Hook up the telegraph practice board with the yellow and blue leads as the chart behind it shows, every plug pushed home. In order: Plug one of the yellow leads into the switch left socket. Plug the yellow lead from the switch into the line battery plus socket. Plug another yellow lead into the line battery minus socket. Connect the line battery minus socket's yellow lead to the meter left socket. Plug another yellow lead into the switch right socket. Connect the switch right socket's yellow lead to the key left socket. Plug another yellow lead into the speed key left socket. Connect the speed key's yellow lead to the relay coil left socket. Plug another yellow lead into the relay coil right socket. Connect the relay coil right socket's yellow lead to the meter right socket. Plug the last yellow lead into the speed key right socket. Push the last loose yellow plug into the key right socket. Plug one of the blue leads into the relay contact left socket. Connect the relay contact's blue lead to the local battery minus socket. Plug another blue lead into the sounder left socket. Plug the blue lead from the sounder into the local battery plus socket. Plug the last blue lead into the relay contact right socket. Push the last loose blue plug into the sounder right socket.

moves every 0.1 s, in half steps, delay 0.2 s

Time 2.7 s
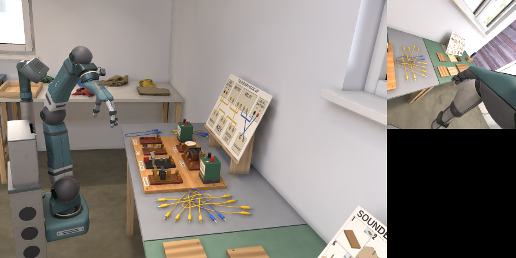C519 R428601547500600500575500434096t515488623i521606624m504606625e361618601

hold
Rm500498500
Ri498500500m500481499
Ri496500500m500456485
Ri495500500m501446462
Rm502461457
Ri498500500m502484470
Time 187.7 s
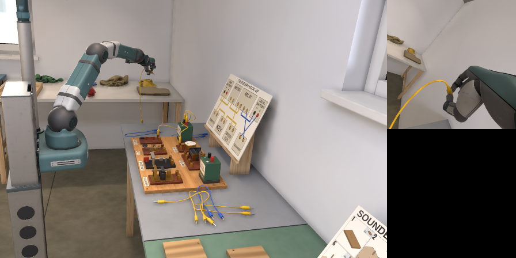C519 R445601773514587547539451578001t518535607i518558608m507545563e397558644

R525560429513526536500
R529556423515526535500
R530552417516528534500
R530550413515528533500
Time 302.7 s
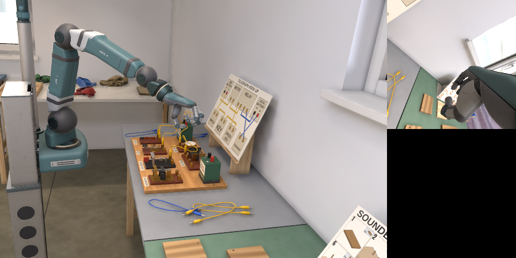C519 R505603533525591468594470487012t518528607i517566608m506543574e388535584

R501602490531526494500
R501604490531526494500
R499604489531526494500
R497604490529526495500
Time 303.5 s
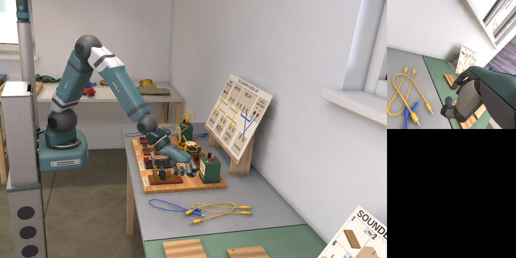C519 R505649530527596504577481439012t518528607i517566608m506543574e410544572

R498580492525526496500
R499562494519520497500
R498544496512512498500
R496530497506508499500
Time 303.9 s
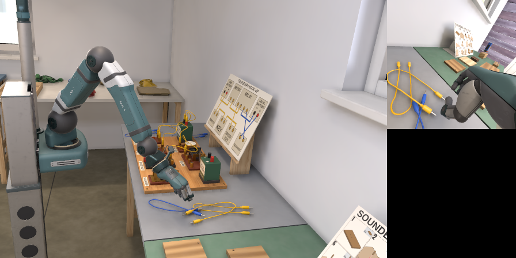C519 R505669529533593518561493421012t518528607i517566608m506543574e422552565

R499518498
R499510498
R500506500
hold
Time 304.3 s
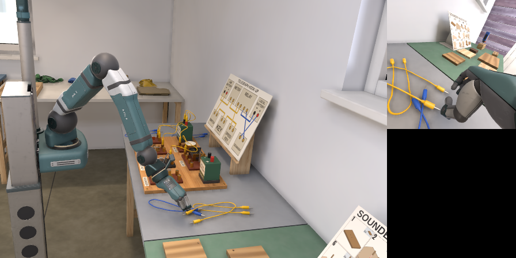C519 R505677529536591521555498417012t518528607i517566608m506543574e426557562

hold
hold
R516508496500498500500
R533518493
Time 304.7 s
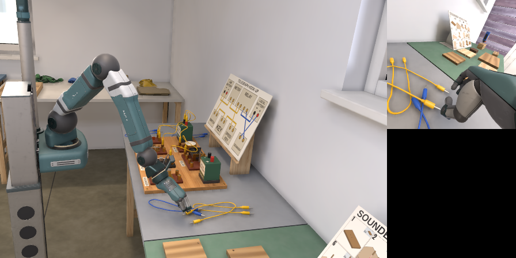C519 R505677529536591521556498417012t518528607i517566608m506543574e427557562

R544526492500498500500
R545530491500498500500
R541534491500498500500
R533540493500498500500
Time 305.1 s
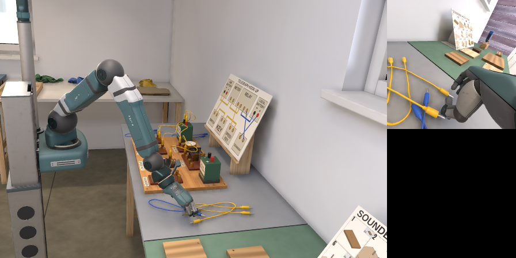C519 R513682527535591522557498418012t518528607i517566608m506543574e431562560

R519532497
R506522499
R500514500
R499508498
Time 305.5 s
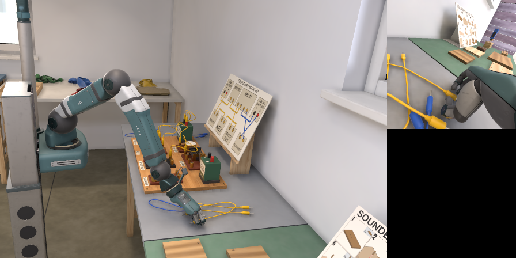C519 R519689526534591522558498418012t518528607i517566608m506543574e437570558

R499504498
R500502500
hold
Rt499500500
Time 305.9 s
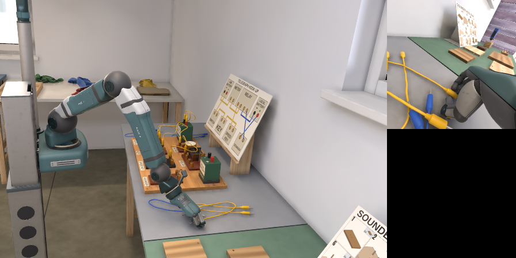C519 R519691526535591522558498418012t518528606i517566608m506543574e438571558

hold
Rt500505500i501496500
hold
Ri501496500
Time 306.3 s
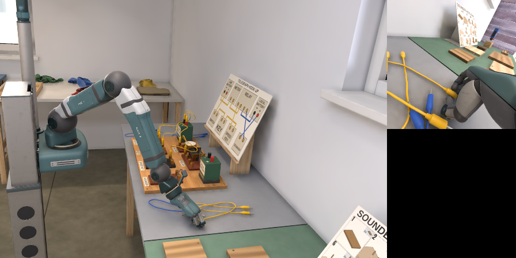C519 R519691526535591522558498418011t518529606i517566608m506543574e438571558

Ri500497500
hold
Rt500498500
Rt500504498i501494497m500500498
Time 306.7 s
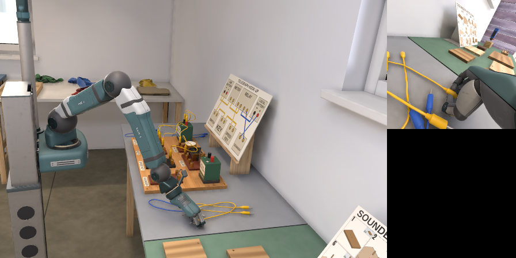C519 R519691526535591522558498418004t518533606i518561608m506543574e438571558

Rt501510495i502489494m500500497
Rt501512494i502487493m500500497
Rt500506497i501493497m500500497
Rt500503499i501495499m500500497
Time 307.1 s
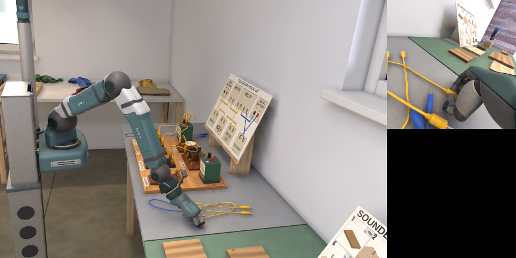C519 R519691526535591522558498418000t518536605i519557606m506543572e438571558

Rt500502499i500497499m500500497
R500500500496496502500t500501500i500498500m500500497
R502500499489484513500t501500500i500499500m500500497
R504500495482472521500m500501498
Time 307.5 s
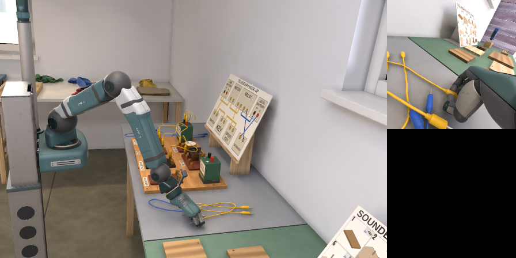C519 R519691526535591522558498419000t518535605i519557607m506543568e438571558

R506500494478466523500t500499500i500500499m500501500
R507500496477464521500m500500502
R505500497477464520500m500500503
R505500497476464518500m500500503
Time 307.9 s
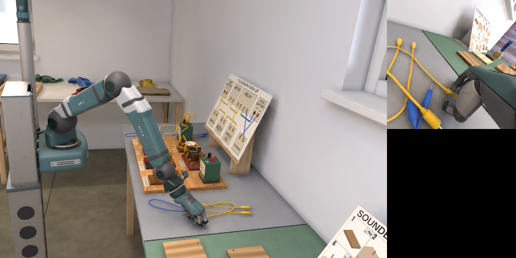C519 R519691525517598514574497433002t519534606i518558607m506544566e438571558

R507500496476464515500
R508500498475462513500i500499500
R506500499474462510500t499501500
R506498499473464508500
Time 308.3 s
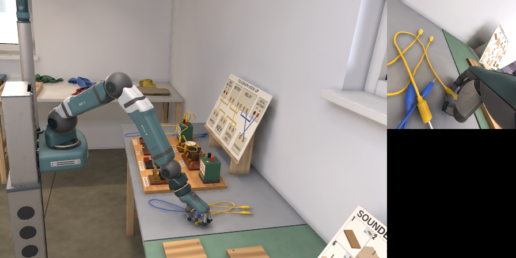C519 R520691524502600499590497457003t518534606i518558607m506544569e439572558

R507500501472464506500
R507500501471464505500
R505500502471464505500
R505500502470466503500m500500501
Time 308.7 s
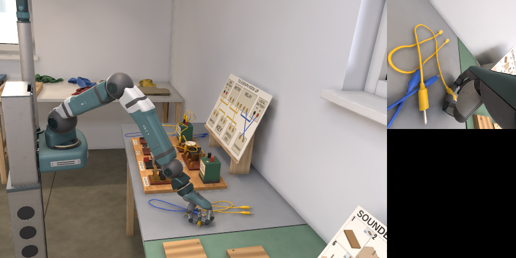C519 R521691523500597477599497485002t518534606i518558607m506544569e440573559

R505500502468466499500i500499500
R505502502466468496500m500500502
R505502502465470494500t500499500
R504502503468474495500
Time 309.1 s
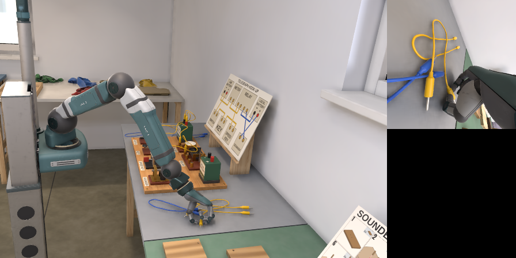C519 R523690522508589455599497512002t518534606i518558607m506544570e441573560

R503502501482486496500m500500501
R500502500
hold
Rt500501500
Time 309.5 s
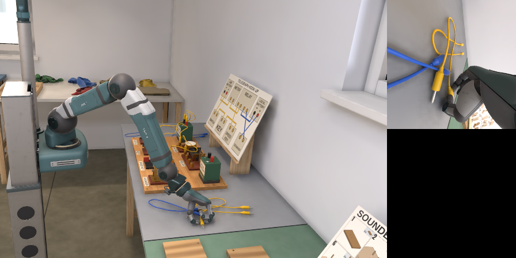C519 R524690522518579442596498527003t518533606i518558607m506544572e442574561

hold
R498498501t501500500
R499498503t500498500i500501500
Ri500502500
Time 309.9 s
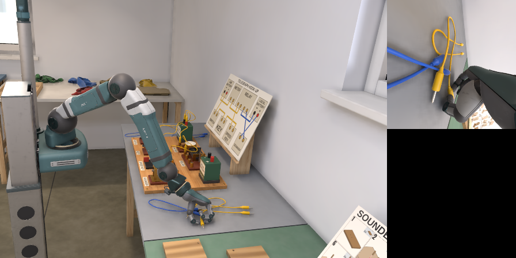C519 R524690522518579442596497527003t518534606i518558608m506544572e442574561

hold
Rt500499500
Rt500501500
Rt500504500i500495500m500500502
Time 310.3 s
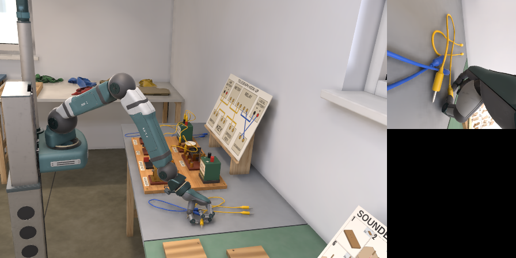C519 R524690522518579442596497527006t518532606i518560608m506544572e441573561

hold
Rt500501500i500499499
Rt501507497i501495496m500500499
Rt501513493i502490493m500500497
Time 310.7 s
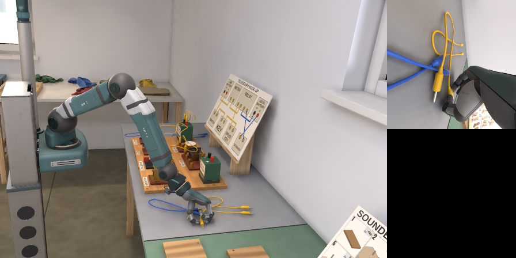C519 R524689522518579442596497527003t517533607i518558608m507543574e441573561

Rt502514492i503488493
Rt502515491i503486492m500500497
Rm500500497
Rm500500497
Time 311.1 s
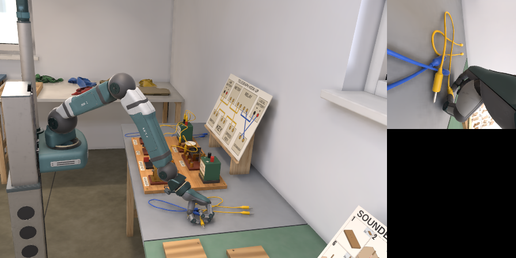C519 R524690522518579442596497527001t518534606i518558607m507544571e441573561

Rt501516491m500500497
hold
Rm500500497
R500498500t502518488i503484490m500500497
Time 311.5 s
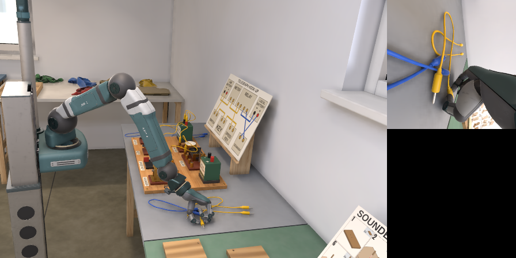C519 R524689522518579442596497527001t518534607i519557607m507544567e441573561

R500494500t502519488
R500488500t502520487i503483490m500501498
R498480501
R500472500
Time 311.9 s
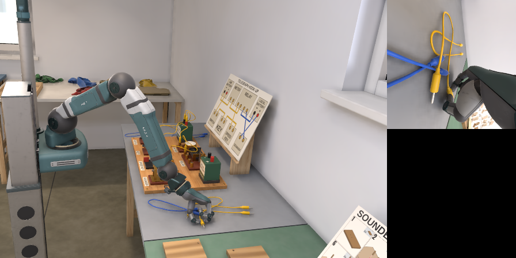C519 R524689522518579442596497527001t518535607i520557607m507544564e441573561

R500466500
R500462500
R500468500
R500476500
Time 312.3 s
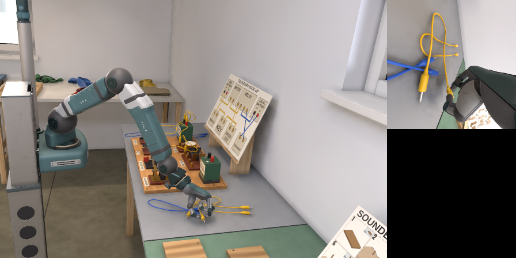C519 R523682522518579442596497527001t518535607i519557608m507545563e439569562

hold
hold
R500500500
hold
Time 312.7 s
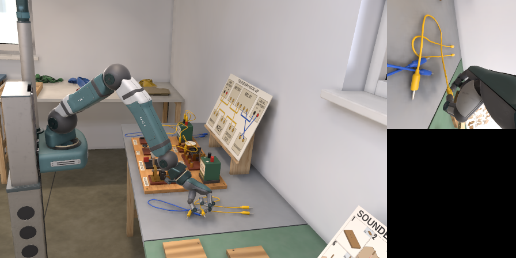C519 R523678522518579442596497527001t517535607i519557608m507545563e436566563

R498496505
R497486520502498499500
R495478537507502496500
R494472551518508490500
R493468563527514487500
